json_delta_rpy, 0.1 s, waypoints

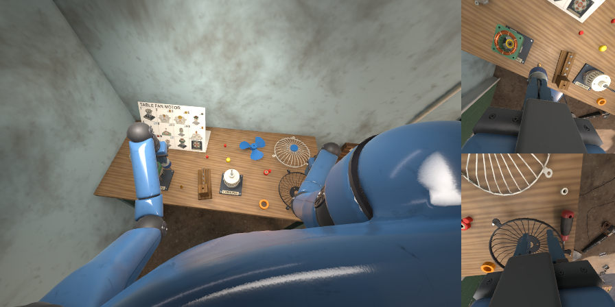R 325 -590 908, 0 0 -100, -42 -91 0, 36. L 566 130 1094, 10 -2 -99, -21 -98 0, 8. Base. Camera 97 -25 1757, 50 -19 -84, -35 -94 0

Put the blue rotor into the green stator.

{"right": {"position": {"x": -0.5, "y": 0.6, "z": -0.2}, "rotation": {"roll": -0.4, "pitch": 0.0, "yaw": 0.3}}, "left": {"position": {"x": 65.8, "y": 81.0, "z": 4.7}, "rotation": {"roll": 1.0, "pitch": 5.5, "yaw": 11.0}, "grip": 0.00}, "base": {"forward": -0.3, "left": -0.3, "turn_left": 0.0}}
